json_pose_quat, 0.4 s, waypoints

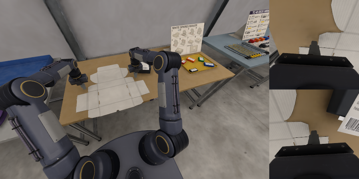R 603 -214 36, 0 -3 -100, 0 -100 3, 0. L 604 221 35, 0 2 -100, 0 -100 -2, 0. Base. Head -18 52. Camera 45 -23 598, 58 -19 -79, -31 -95 0
{"right": {"position": [0.603, -0.214, 0.036], "rotation": [0.013, 1.000, 0.001, 0.000], "gripper": 0.000}, "left": {"position": [0.604, 0.221, 0.035], "rotation": [0.012, -1.000, -0.001, 0.000], "gripper": 0.000}, "base": [0.000, 0.000, 0.000], "head": [-0.315, 0.907]}

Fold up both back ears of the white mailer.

{"right": {"position": [0.602, -0.214, 0.007], "gripper": 0.001}, "left": {"position": [0.604, 0.221, 0.008], "rotation": [0.012, -1.000, -0.001, -0.001]}}
